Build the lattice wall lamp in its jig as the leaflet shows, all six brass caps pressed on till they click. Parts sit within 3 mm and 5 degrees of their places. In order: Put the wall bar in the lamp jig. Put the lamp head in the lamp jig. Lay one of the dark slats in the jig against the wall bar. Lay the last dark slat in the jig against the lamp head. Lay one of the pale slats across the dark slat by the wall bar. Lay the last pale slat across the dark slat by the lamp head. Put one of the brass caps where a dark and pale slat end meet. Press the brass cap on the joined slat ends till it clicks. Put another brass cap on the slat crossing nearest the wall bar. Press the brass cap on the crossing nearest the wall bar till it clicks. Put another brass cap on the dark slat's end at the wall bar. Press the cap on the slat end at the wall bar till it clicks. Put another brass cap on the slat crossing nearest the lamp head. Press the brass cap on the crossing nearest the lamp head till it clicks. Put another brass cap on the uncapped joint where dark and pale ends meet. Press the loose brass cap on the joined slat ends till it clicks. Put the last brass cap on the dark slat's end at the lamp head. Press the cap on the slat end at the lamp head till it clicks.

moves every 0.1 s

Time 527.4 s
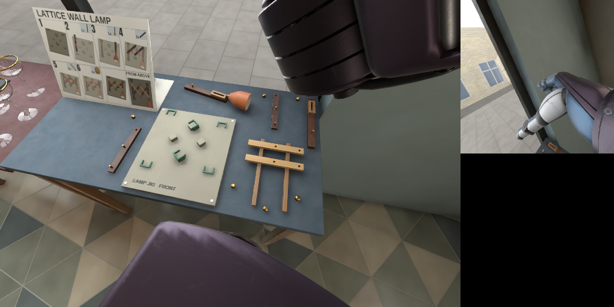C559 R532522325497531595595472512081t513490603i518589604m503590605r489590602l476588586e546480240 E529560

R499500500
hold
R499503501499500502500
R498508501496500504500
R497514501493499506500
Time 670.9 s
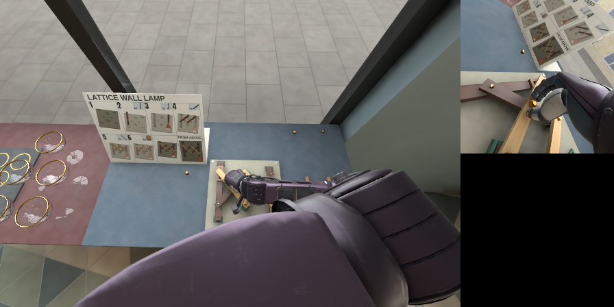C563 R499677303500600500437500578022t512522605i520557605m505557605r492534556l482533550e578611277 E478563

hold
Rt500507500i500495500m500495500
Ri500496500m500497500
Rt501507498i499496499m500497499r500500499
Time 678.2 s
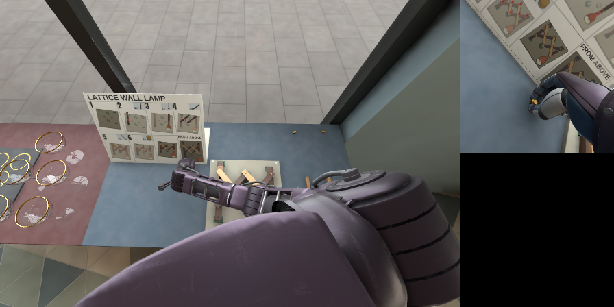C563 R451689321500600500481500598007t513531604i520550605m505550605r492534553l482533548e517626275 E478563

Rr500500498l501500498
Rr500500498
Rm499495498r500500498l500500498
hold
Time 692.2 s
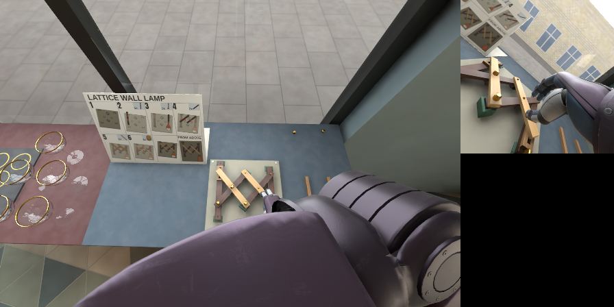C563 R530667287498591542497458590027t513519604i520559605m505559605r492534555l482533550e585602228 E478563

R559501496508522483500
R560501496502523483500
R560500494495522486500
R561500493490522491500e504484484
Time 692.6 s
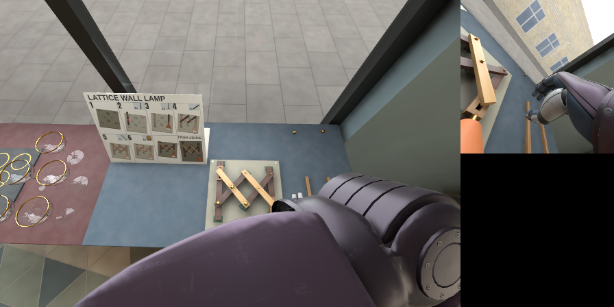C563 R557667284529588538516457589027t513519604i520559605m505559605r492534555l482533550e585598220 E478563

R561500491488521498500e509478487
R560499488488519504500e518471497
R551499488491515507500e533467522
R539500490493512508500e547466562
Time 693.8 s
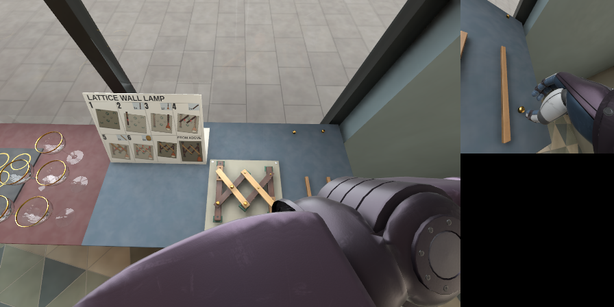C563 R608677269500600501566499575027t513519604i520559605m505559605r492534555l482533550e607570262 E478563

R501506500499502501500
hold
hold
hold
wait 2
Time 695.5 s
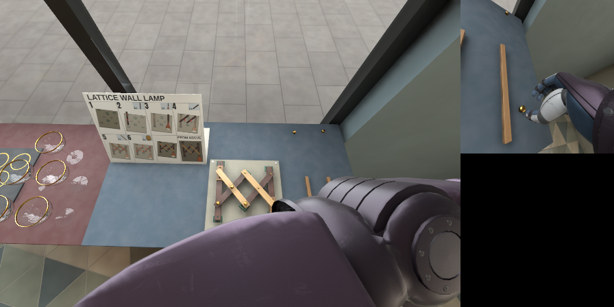C563 R608678269500600500567500574027t513519604i520559605m505559605r492534555l482533550e607571261 E478563

R499504501
R499510500
R499517500
R499521500
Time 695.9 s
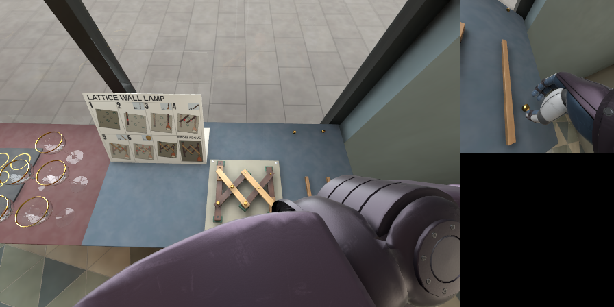C563 R608683269500600500567500574027t513519604i520559605m505559605r492534555l482533550e606574258 E478563

R499520500
R498515500
R498508500
R499503500
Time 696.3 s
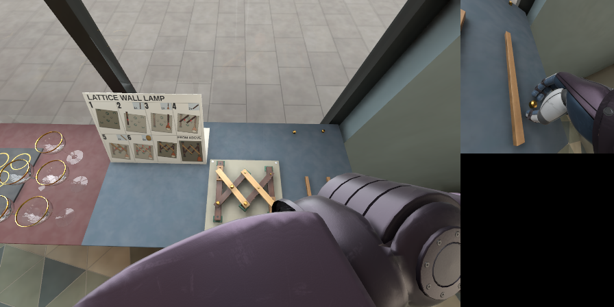C563 R608689269500600500567500574027t513519604i520559605m505559605r492534555l482533550e605580253 E478563

hold
hold
Rt500506500i500495500m500494500
Rt500504500i500496500m500497500
Rt500507499i499498500m500498499r500500499l500500499
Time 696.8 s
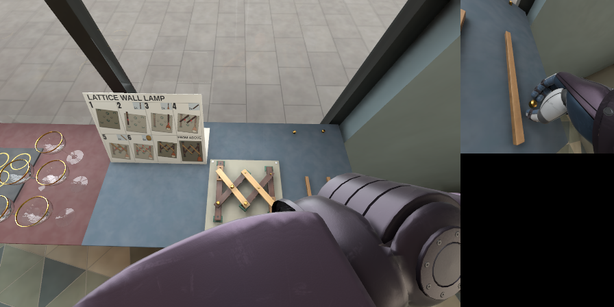C563 R608689269500600500567500574022t513521605i520556605m505556605r492534555l482533550e605580253 E478563

Rt500512497i499496499m500496498r500500497l501500498
Rt501513497i499495499m500495499
Rm500496499l501500498
Rt500505498i500497499m500497499r500500498l501500498
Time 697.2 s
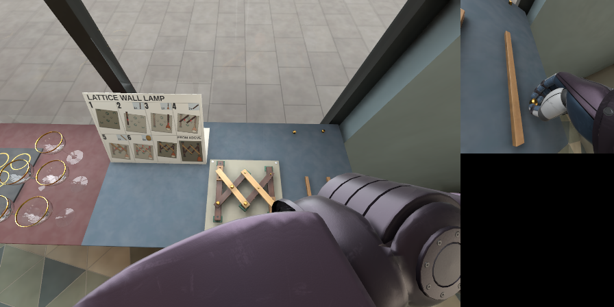C563 R608689269500600500567500574009t513531603i519553605m505552604r492534553l483533548e604580253 E478563

Rt500505498i500496499m500497499r500500498
Rt500505499r500500498l500500498
Rr500500498l500500498
Rr500500498l500500498
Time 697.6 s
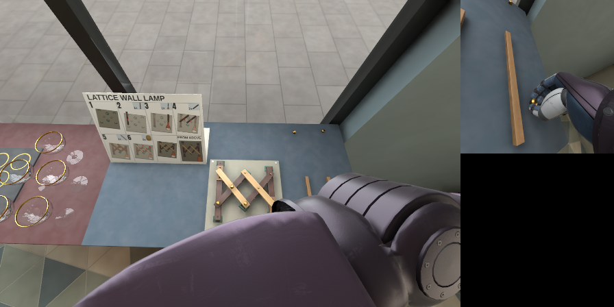C563 R608689269500600500567500574008t513531603i520552604m505551604r492534550l483533546e604580253 E478563

Rt501506498i499496499m500497499r500500498
Rt501507498l500501499
Rr499501499l500501499
R498494501500499500500i500496499
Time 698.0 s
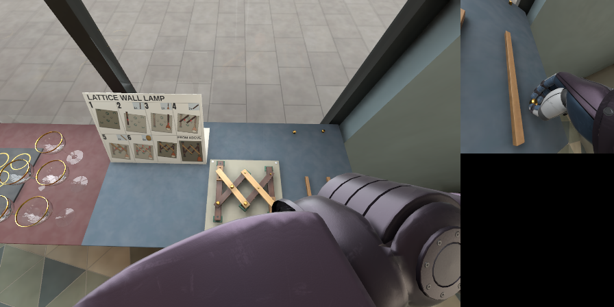C563 R608689269500600500567500574007t513531603i519552604m505551604r492534548l482534544e604580253 E478563

R498484501500498499500i500495499r500501499l500501499
R487476505500495499500m500496500r500501499
R469473512500489500500
R453476519500484500500
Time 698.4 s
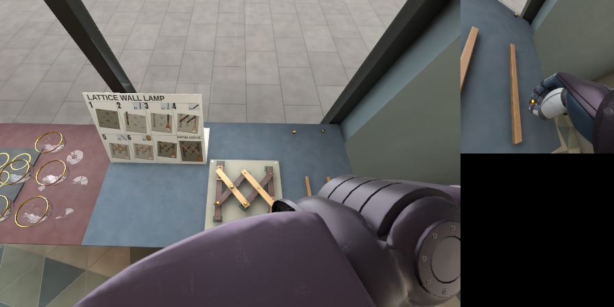C563 R602680271501600500561500579007t513531603i520552605m505550605r492535547l482534543e606574258 E478563

R443484523500481500500t501508497i499495498m500496498r500501499
R440490524500479500500
R438493524500477501500
R438493524500476501500
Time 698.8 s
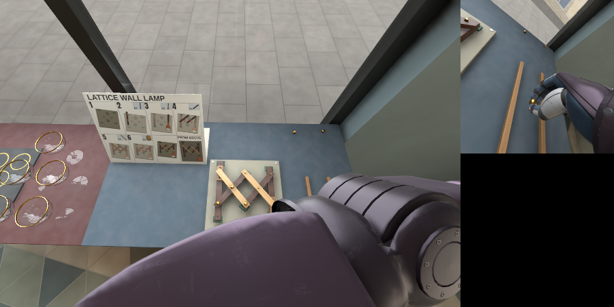C563 R579675281501600500535500594007t513531603i520551604m505550604r492536547l482535543e606575262 E478563

R439493525500476501500e494515508
R439494525500476500500e492518509
R438494525500476500500
R438494524500477501500
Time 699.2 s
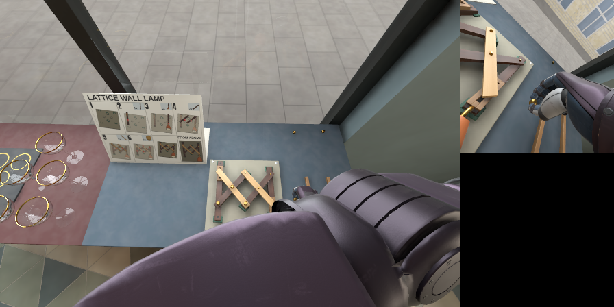C563 R554673290501600500502500600007t513531603i520551604m505550604r492536547l482535543e603583265 E478563

R439494524500478501500
R443496523500481501500
R449499520500484501500
R462504515500488500500
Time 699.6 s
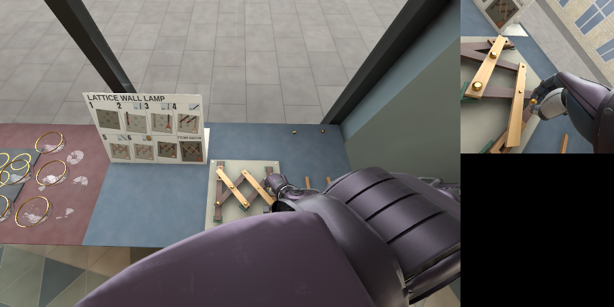C563 R533671299501600500477500597007t513531603i520551604m505550604r492536547l482535543e596595268 E478563

R477510509500493500500
R489510504500497501500
R495505501
hold
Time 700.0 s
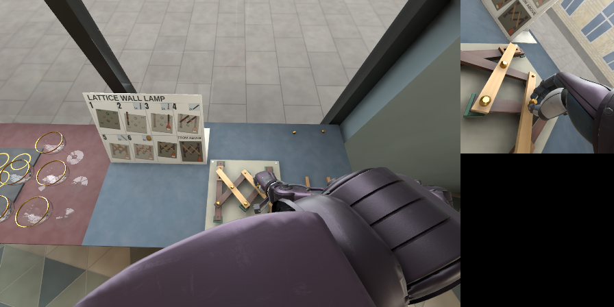C563 R524675302500600500468500595007t513531603i520551604m505550604r492536547l482535543e592600269 E478563

hold
hold
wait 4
Rt502509497i499495499m500496498l500501500
R500500500
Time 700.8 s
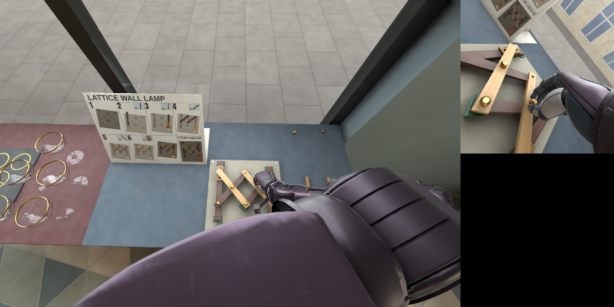C563 R524675302500600500468500595007t514531603i520552605m505550604r492536547l482535543e592600269 E478563

hold
hold
hold
hold
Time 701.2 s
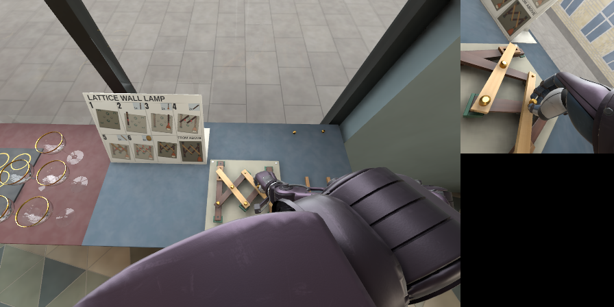C563 R525675302500600500468500595007t514531603i520552605m505550604r492536547l482535543e592600269 E478563

hold
hold
R499501499
R500501498
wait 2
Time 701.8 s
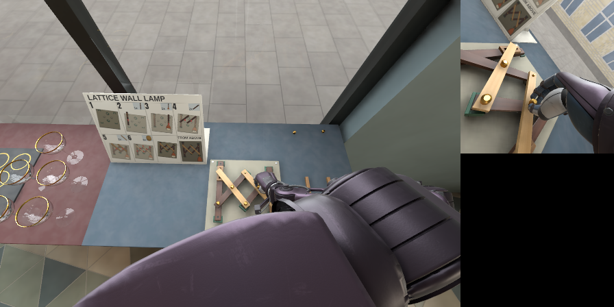C563 R525675301500600500468500595007t514531603i520552605m505550604r492536547l482535543e592600268 E478563

hold
R499501500
R500502500
hold
R499502500
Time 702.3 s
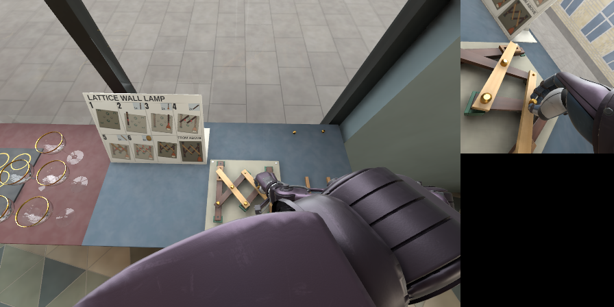C563 R525675301500600500468500595007t514531603i520552605m505550604r492536547l482535543e592600268 E478563

R499502500
R499502500
R499502500
R499503500
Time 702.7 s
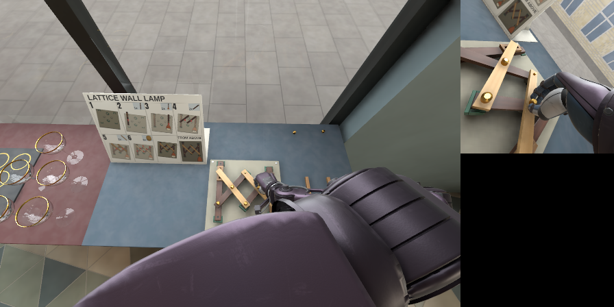C563 R525677301500600500468500595007t514531603i520552605m505550604r492536547l482535543e592601268 E478563

hold
hold
R499500500
Rt500509497m500497499
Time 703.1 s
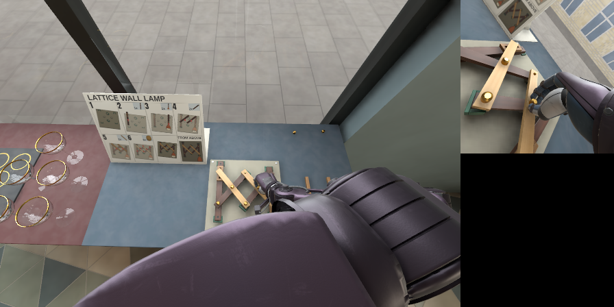C563 R525677301500600500468500595007t514531603i520552605m505550604r492536547l482535543e591601268 E478563

hold
hold
hold
R498500500t500504499i499497499m500498499
